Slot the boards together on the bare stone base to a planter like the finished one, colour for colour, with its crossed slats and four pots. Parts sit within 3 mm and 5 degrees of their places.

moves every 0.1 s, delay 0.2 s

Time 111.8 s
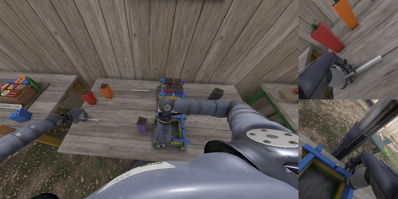C555 R521645283500600501495501400009t515534624i524558625m506558625r490543556l478542551e596597303 L379671327500600500491500400005t515464625i524444625m507445625r490460566l478461560e368579237

Lr500500497
Rt501512496i499495498m500494497 Lr500500497l501500498
R500501500t500504499i500498499m500498499 L500499501t501483494i498509497m500510496l500500498
R500500500t500499500i500501500m500501500 L500496501r500500497l500500498
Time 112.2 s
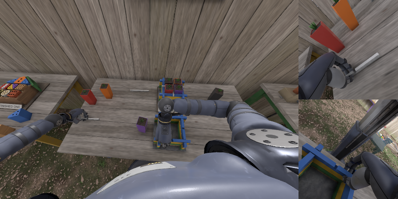C555 R521645283500600501495501400009t515534624i524558625m506558625r490543556l478542551e596597302 L379671327500600500491500400003t515462624i524444625m506445626r490460562l479460556e368579237

R500500501t500498500i500502500m500502500 L502485501
R500497501t500497500i500503500m500503500 L506474501r500499497l500499498
R500487501500501500500t500496500i500504500m500504500 L520471502
R501477503500503500500t500495500i500506500m500507500r500499504l500498504 L536474504
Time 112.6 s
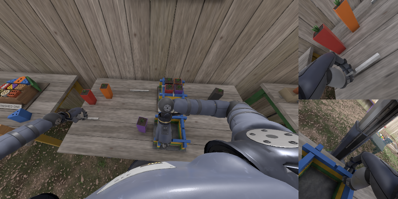C555 R521645283500600501495501400013t515532624i524561625m506560625r490543556l478542551e596597302 L380667327500600500491500400003t515463624i523444625m507445626r490460559l479460554e367578236

R502477512500508500500t500496500l500499503 L549478504i499508497m498509495r500499498l500499498
R502484522499515500500t500497500r500498506l501498505 L557481505e504506511
R501493533499523500500l500500503 L560481504e506508515
R501499538499527500500r500500502l500500503 L556482502r500498499e508510516
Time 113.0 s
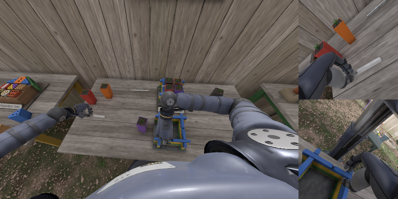C555 R521636287500600501486501401025t515527624i524567625m506567625r490542559l478541554e597594304 L397656329500600500491500400003t515462624i523445625m507445626r490459557l478458552e367576235

R501501525500518501500r500500502l500500502 L534489500e506507511
Rr500500502 L511497500500500500500e502502504
R499500500r500499503l501500501
Rr500500502l501500501
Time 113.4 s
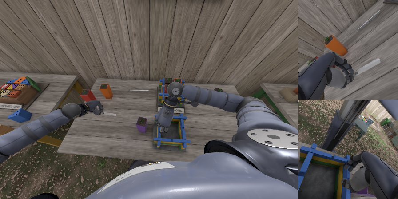C555 R521636299499600500457500409026t515526624i524567625m506568625r490541563l478540557e603590301 L416650329500600500491500400002t515462624i524445625m506445626r490457556l478458551e369580241

Rr500500502 L499500500
Rl500499501
hold
R500500499
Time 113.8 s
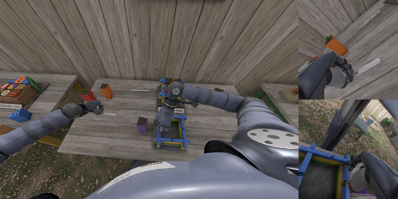C555 R521636299499600500458500409026t515526624i524567625m506568625r490540566l479540559e604590302 L416650330500600500491500400002t515462624i524445625m506445626r490457556l478458551e370580241

hold
hold
hold
hold
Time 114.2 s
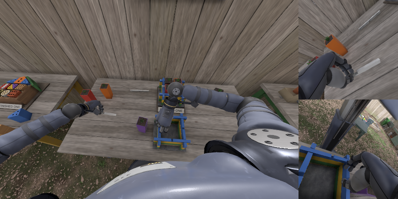C555 R521636299499600500458500409026t515526624i524567625m506568625r490540566l478539559e604590302 L416650330500600500491500400002t515462624i524445625m506445626r490457556l478458551e369580241

R500501518499514500500t500504500i499497500m500496500 L525492499
R499501537499527500500 L550484498
R499502544499531501500t500504500i500497500m500496500 L560481497
R497502543499532501500t500501500i500501500m500501500 L560481496e518513530
R495501542499532501500t501506499i500498500m500498500r500500499l501500499 L559481494
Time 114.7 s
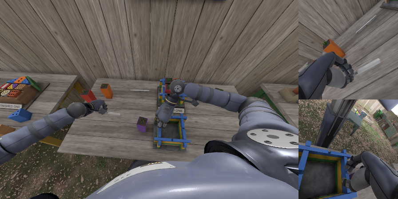C555 R521636307500600500441499420021t515529624i523565625m506565625r490540566l478539559e606588301 L427647329500600500491500400002t515462624i524445625m506445626r490457556l478458551e372583245

R493501542500531501500t500501500i500501500m500500501r500500499l501500500 L557481492
R492502541500531501500t500506498i500497499m500496499r500500499l500500499 L556481490
R491503540500532502500t500498500i500498500m500499500r500500501l500500501e499500501 L556481489500499500500e534511535
R490504540501532502500t500502499i500499500m500498499r500501500 L557481488
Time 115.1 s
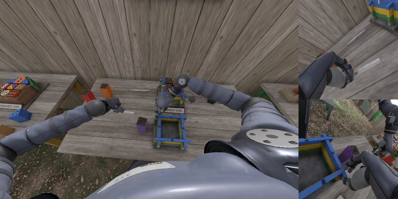C555 R519636326498600498410497456016t515533624i524564625m506563625r490540566l479539559e607588299 L452638327500600500491500400002t515462624i524445625m506445626r490457556l478458551e381589258

R488504539501531501500t501508498i499497499m500496498r500500498l500500498 L557481486
R486504538501531501500t501514496i499495498m500493497r500500497l501500497 L556483484
R485504538501532501500r500500497 L556486482e551507529
R484504538501532501500t499490503i501503502m500504502r500500502l500500502 L556490480e554506525
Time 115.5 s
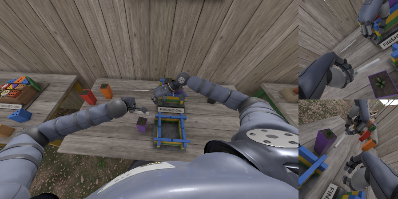C555 R514638343495600500400495503010t516536623i523562624m506560624r490541565l479539559e605589300 L477630321500600500492500400002t515462624i524445625m506445626r490457556l478458551e398594274

R482505537501532501500r500500502l500500502 L557493478e557507520
R481509537502531501500i501503502r500500502 L557495476e559506515
R480513536502531501500m500502501r500500501l500500501 L555495476e556494517
R478515535502531501500 L549497476e551491513
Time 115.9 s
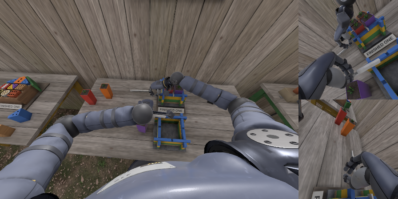C555 R508640360495600502413494549010t515536623i524562625m506560624r490540565l479539559e597594304 L502625313500600500492500400002t515462624i524445625m506445626r490457556l478458551e422597285

R477516534502531500500 L541502479e544500502
R475516534502531500500 L527516486e527513491
R474515534502531500500 L513530493e509518487
R472516534502530500500 L504532497e500520485
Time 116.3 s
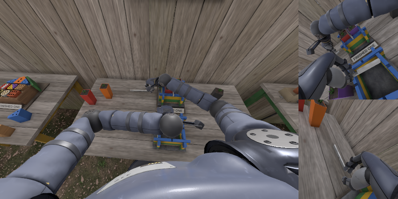C555 R499647376495600506444492583016t515531624i524562626m506562625r490540566l479539559e580603306 L524624303499600500492500400002t515462624i524445625m506445626r490457556l478458551e444596289

R472517532502529499500 L500526499e497519484
R477520525502524499500 L499515499e497512489
R483524517502517499500
R491526508502509500500e471495502 L501501500
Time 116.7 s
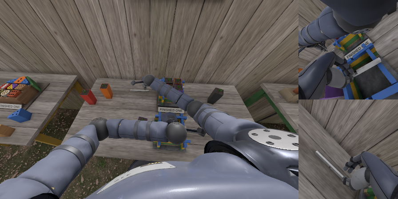C555 R488654391498600509487491599016t515531624i524562626m506562625r490540566l479539559e554607310 L528636301500600500492500400002t514462624i523446625m506445626r490457556l478458551e447604283

R496523503501503500500e487496502
R500514500e495498502
R500504500e499499501
R500499500501500500500
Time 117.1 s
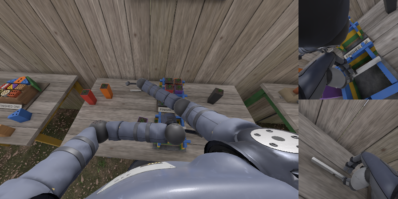C555 R484666396500600510503490599016t515531624i524562626m506562625r490540566l479539559e540605311 L528638301500600500492500400002t514462624i523446625m506445626r490457556l478458551e446605282

hold
hold
hold
hold
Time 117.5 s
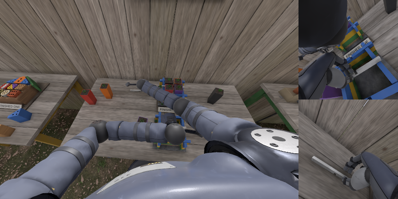C555 R484666396500599511503489599016t515531624i524562626m506562625r490540566l479539559e540605311 L528638301500600500492500400002t514462624i523446625m506445626r490457556l478458551e446605282

hold
R499500500
Li499506498m500510495
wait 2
R501504499
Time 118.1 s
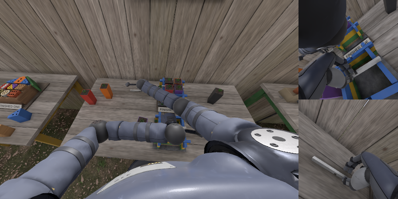C555 R483666396500599511503489599016t515531624i524562626m506562625r490540566l479539559e540604311 L528638301500600500492500400002t514462624i524446625m507445626r490457556l478458551e446605282

R501509498500501500500e498498501
R501510498e498496503
R500508500e498497503
hold
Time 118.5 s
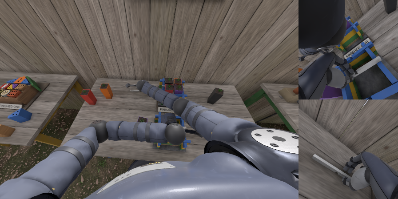C555 R483669396500599511504489599016t515531624i524562626m506562625r490540566l479539559e540604311 L528638301500600500492500400002t514462624i524446625m507445626r490457556l478458551e446605282

R500501500
hold
hold
L501501499504501498500e496507494
L501502498509503496500t503483494e492513487
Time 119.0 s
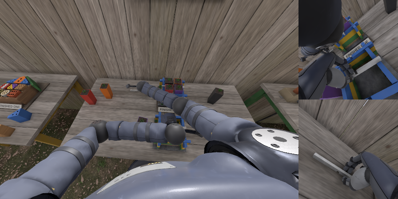C555 R483670396500599511504489599016t515531624i524562626m506562625r490540566l479539559e539603312 L528638301500600500492500400002t514462624i524446625m507445626r490457556l478458551e446605282

L500503498509503496500e491514486
L500502498506502498500
hold
L501500501
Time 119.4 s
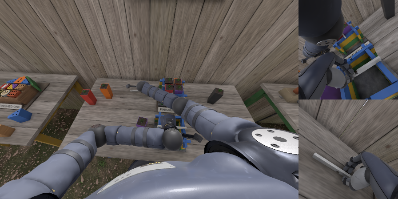C555 R484671396500599511504489599016t515531624i524562626m506562625r490540566l479539559e539603312 L528639301505599510490510401002t515463624i524446625m507445626r490457556l478458551e444610278

hold
hold
Lt501487495i499504498
hold
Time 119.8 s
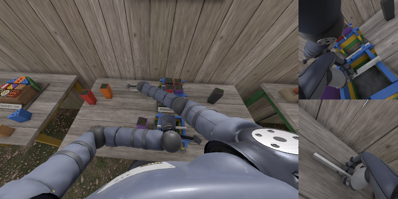C555 R483671396500599511504489599016t515531624i524562626m506562625r490540566l479539559e539603312 L528639301505599512489512401000t516458623i523448624m507448625r490457556l478458551e443610277

L500501500500500499500e498504496
L500502500500500497500e496507492
L500504500499500497500e495509490
L500505500e497509490
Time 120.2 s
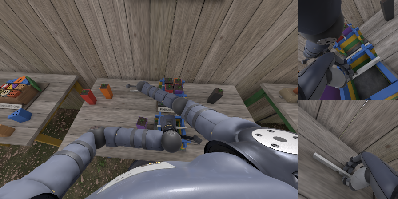C555 R483671396500599511504489599016t515531624i524562626m506562625r490540566l479539559e539603312 L528639301506599512489512401000t515457623i523449624m507447625r490457556l478458551e443611277

L500505500e498507492
L500504500500500500500
hold
hold
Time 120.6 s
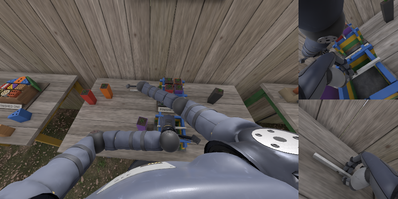C555 R484671396500599511504489599016t515531624i524562626m506562625r490540566l479539559e539603312 L528639301509599511489512401000t515457623i523449624m507447625r490457556l478458551e442614273

R501501500t500505500i500494500m500495500 L500502500t501492497i499500500m499503498r500501501
R501502500 L500500500t500510501i501486503m500488501r500503503l500500502e501505494
R501502501499500500500t500505500i500494500m500495500 Lt500531502i501469502m500472501r500503508l501503505e501508491
Rt500504500i500494500m500495500 L499497500t500536502i501471501m500468501r500501505l501503507
Rt500499500i500498500m500495500 L494486499t500529500i500477499m499476500r500500503
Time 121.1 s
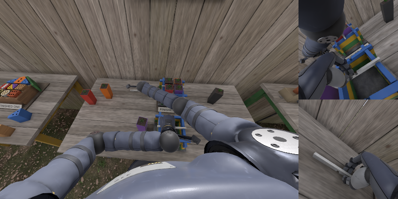C555 R484671396500599511504489599009t515535624i524558626m506558625r490540566l479539559e539604312 L528639301509599511489512401000t515457623i523445625m507445624r490458557l478458551e442615272

Rt500503499i499497499m500499499 L487476497t500514499r500500502l500500504
Rt501510497i498495498m499497498r500500498l500500499 L471475493l500500502
Rt502517494i498492497m499495497r500500497l501500497 L454479489r500500502
Rt502518493i498491496m499493496r500500497 L446485488r500500502
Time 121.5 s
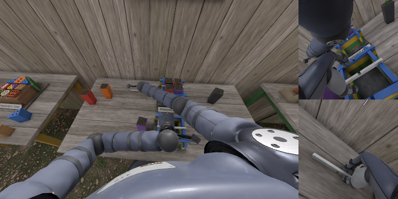C555 R484671396500600510504490599006t515534625i524555626m507555626r490540566l479539559e539603312 L525634300509599511489512401067t515494625i524412626m506412626r490460563l479461558e441615272

Ri498490496m500492496r500500497l501501497 L445490493
Rt502517494r500500497 L449495511499499501500e449488492
R500497500r500500497l500500498 L454498529498499502500e452482496
R501487499500499500500r500500497l500500498 L456499540498499502500e456479496
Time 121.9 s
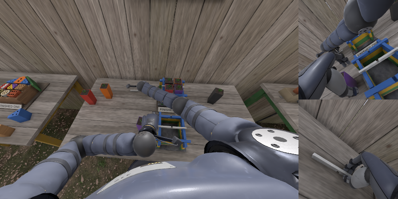C555 R484671396500600510504490599003t515537624i524554626m506555625r490540562l479539556e539603312 L504626296509599511489512401070t515496624i524411625m506411626r490460565l478461560e423615268

R503475496500497500500 L455499544498498502500e460479495
R508467486500493500500r500501497l500501498 L456499543498498501500e465479494
R514464475500488500500 L457500542498498501500e469479494
R520463465499483500500 L456500542498498502500
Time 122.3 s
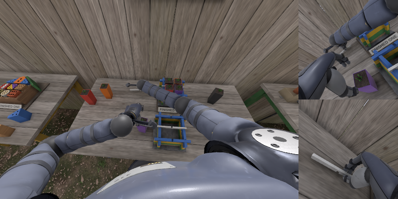C555 R484665395500599510501490599003t515537624i524554626m507555625r490540559l479540554e544604312 L483626311506599508491509401070t515496624i524411625m506411626r490460566l478461560e403606265

R524463460499480500500r499501499l500501499 L456500543
R524464459499480500500 L455501544499498501500
R523465458498479500500 L454501544498498502500
R523465458498479499500r500502499 L454501544498498502500
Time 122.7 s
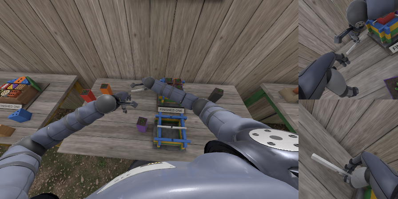C555 R492649381498599510479489597003t515537624i524554626m507555625r490541557l478541552e568605310 L463626330504600505493506400070t515496624i524411625m506411626r490460566l478461560e391597263

R524465458498479499500e550475492 L455501543498498501500e493484507
R525472455498477500500e551472488 L455501543499498501500e496484510
R527481452498475500500e551470482 L455500544499498502500
R529487450499475500500 L455501543498498502500
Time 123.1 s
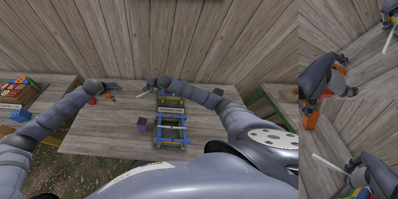C555 R502634363496600508450491586003t515537624i524554626m507555625r490543556l478542551e591597306 L443627350502600501496501400070t515496624i524411625m506411626r490460566l478461560e387590265

R529490448499475500500 L456502543
R529492448498474499500 L458509540499498501500
R529493448498474499500 L463517535499498502500
R528493449498474500500 L476523524499499502500
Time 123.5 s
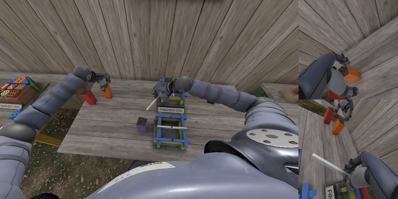C555 R514627341494600506422492562003t515537624i524554626m507555625r490543556l478542551e612583297 L423627369500600499498499400070t515496624i524411625m506411626r490460566l478461560e389585272

R528493450499475500500 L489524511
R525495456499478500500 L497516503
R520500463499482500500
R513515476499488500500
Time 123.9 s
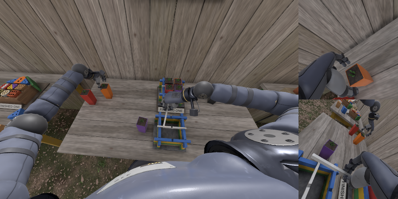C555 R528623316494600502403494523003t515537624i524554626m507555625r490543556l478542551e628560281 L411637380499600496500496400070t515496624i524411625m506411626r490460566l478461560e396584278

R507530489499494500500
R503533497499497500500 L500502500
R501527500
R500516500
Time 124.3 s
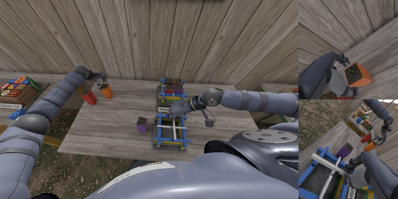C555 R533630307494600501401494509003t515537624i524554626m507555625r490543556l478542551e629558279 L411637380498600497500497400070t515496624i524411625m506411626r490460566l478461560e396585279

hold
hold
hold
hold
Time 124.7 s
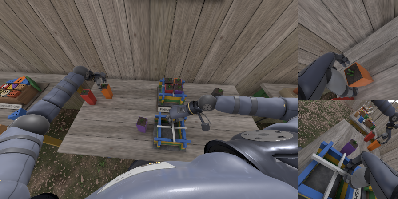C555 R533637307494600500400494507003t515537624i524554626m507555625r490543556l478542551e628562279 L411637380498600497500497400070t515496624i524411625m506411626r490460566l478461560e396585278

hold
R500501500500502501500 L502501501501500499500
R499503501500505502500 L503503502502501499500
R499506501 L502507501
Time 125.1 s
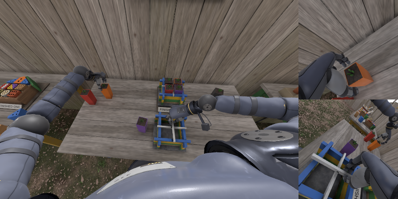C555 R533637307494600500400494507003t515537624i524554626m507555625r490543556l478542551e628562279 L411637380498600497500497400070t515496624i524411625m506411626r490460566l478461560e396585278

R500507500 L500510501
R500507500 L500512500
R500507500 L500511499
R500508500 L500507500
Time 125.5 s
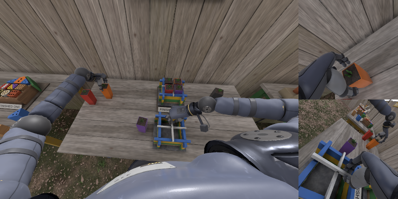C555 R533639307492600500401492512003t515537624i524554626m507555625r490543556l478542551e628563279 L412640380499600499499499400070t515496624i524411625m506411626r490460566l478461560e397586278

R500509500
R500508500 L500500500
hold
hold
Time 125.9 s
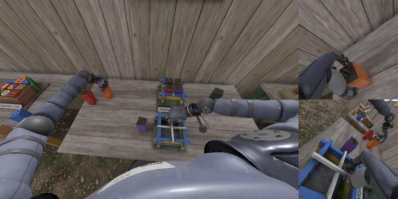C555 R533642307492600500401492512003t515537624i524554626m507555625r490543556l478542551e628564280 L412643380499600499499499400070t515496624i524411625m506411626r490460566l478461560e398587279

hold
R500501500
R500497500
hold
R500498500
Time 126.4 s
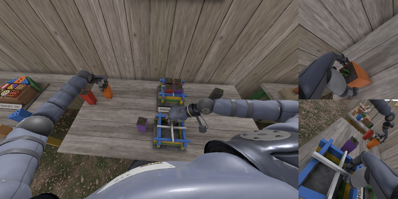C555 R533642307492600500401492512003t515537624i524554626m507555625r490543556l478542551e628564280 L412643380499600499499499400070t515496624i524411625m506411626r490460566l478461560e397587278

hold
hold
hold
R500499500500501500500
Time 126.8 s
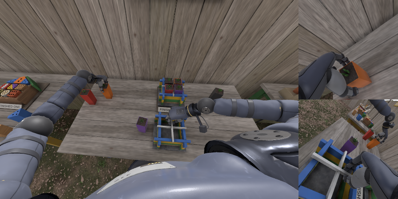C555 R533642307493600500401493512003t515537624i524554626m507555625r490543556l478542551e628564280 L412643380499600499499499400070t515496624i524411625m506411626r490460566l478461560e397587278

R499499500
R499499500500501500500t504517494i498492497l500500499
hold
hold
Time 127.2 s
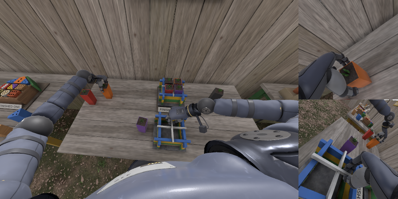C555 R533641307493600500401493513003t515537624i524554626m507555625r490543556l478542551e628564279 L412643380499600499499499400070t515496624i524411625m506411626r490460566l478461560e397587278

hold
R499500500500501500500
hold
hold
hold
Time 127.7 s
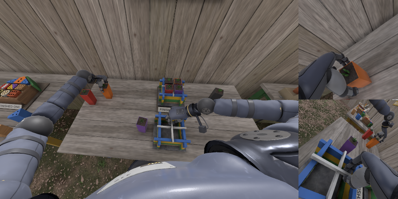C555 R533642307493600501401493514003t515537624i524554626m507555625r490543556l478542551e628564279 L412643380499600499499499400070t515496624i524411625m506411626r490460566l478461560e397587278

R500501500
R500503500501501500500
R500504499
R500505499501500500500
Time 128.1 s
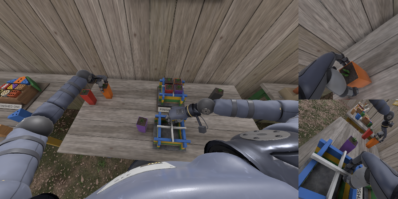C555 R533642307492600501401492514003t515537624i524554626m507555625r490543556l478542551e628564279 L412643380499600499499499400070t515496624i524411625m506411626r490460566l478461560e397587278

R500506500501500500500
R500507500501501500500
R501507500
R501507500
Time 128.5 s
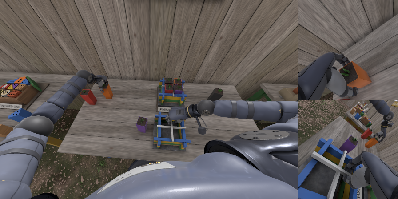C555 R532643308492600503401492515003t515537624i524554626m507555625r490543556l478542551e628564280 L412643380499600499499499400070t515496624i524411625m506411626r490460566l478461560e397587279

hold
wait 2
R501501500
R500498500500500500500
R500498500
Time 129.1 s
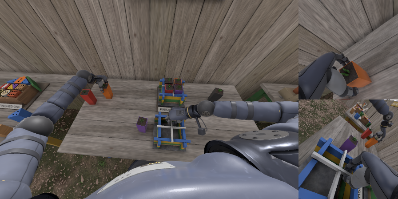C555 R532643308492600504402491515003t515537624i524554626m507555625r490543556l478542551e628565279 L412643380499600499499499400070t515496624i524411625m506411626r490460566l478461560e397587279

R500498500
hold
hold
hold
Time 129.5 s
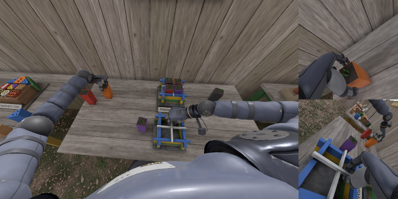C555 R532642307492600504402491515003t516537624i524554626m507555625r490543556l478542551e628564279 L412643380499600499499499400070t515496624i524411625m506411626r490460566l478461560e397587278

R501500500500498500500
R502500500500496500500
R502500500500497500500
hold
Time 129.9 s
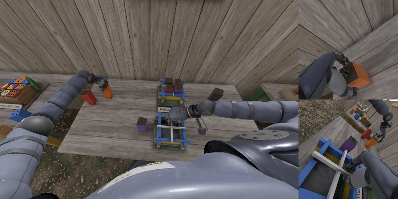C555 R532642307492600504401491514003t516537624i524554626m507555625r490543556l478542551e628564279 L412643380499600499499499400070t515496624i524411625m506411626r490460566l478461560e397587278

R500500500
hold
Rt502517494
hold
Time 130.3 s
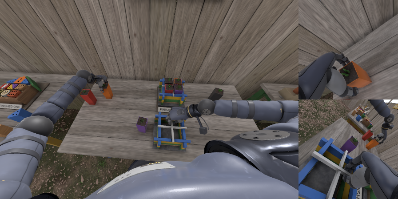C555 R533642307491600503401491511003t516537624i524554626m507555625r490543556l478542551e628564279 L412643380499600499499499400070t515496624i524411625m506411626r490460566l478461560e397587278

hold
R500501500501500500500
R499502500502500499500
R499503500
R500504500502501499500
R500505500
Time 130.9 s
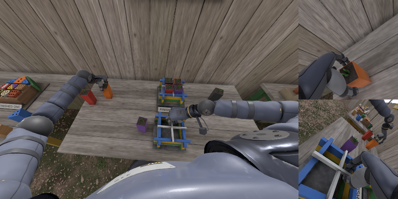C555 R533643307492600505401492511003t515537624i524554626m507555625r490543556l478542551e628564279 L412643380499600499499499400070t515496624i524411625m506411626r490460566l478461560e397587278

R500506500501500499500
R500506500501500499500
R501505500
R501505500
